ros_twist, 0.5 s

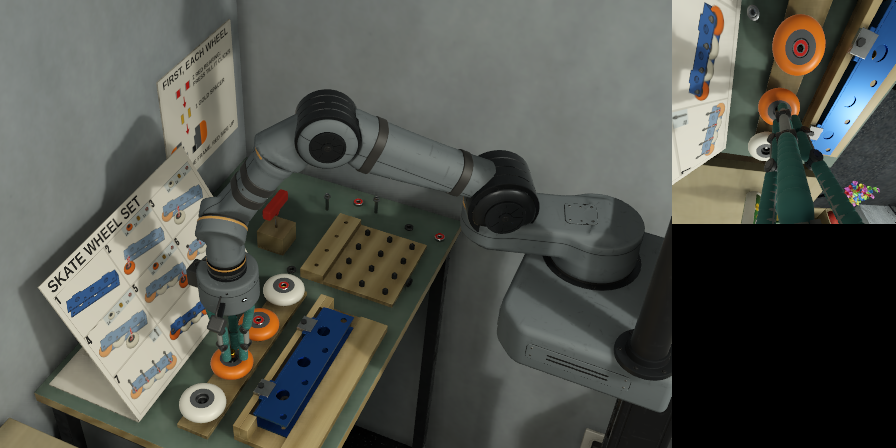R 584 240 74, 0 0 -100, -49 -87 0, 18. Base. Camera -27 1135 1304, 32 -68 -66, -90 -43 1

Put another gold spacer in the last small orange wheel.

twist: {linear: {x: 0.000, y: -0.001, z: -0.009}, angular: {x: 0.00, y: 0.00, z: 0.00}}
gripper: {position: 0.000}
cmd_vel: {linear: {x: 0.000, y: 0.000}, angular: {z: 0.000}}
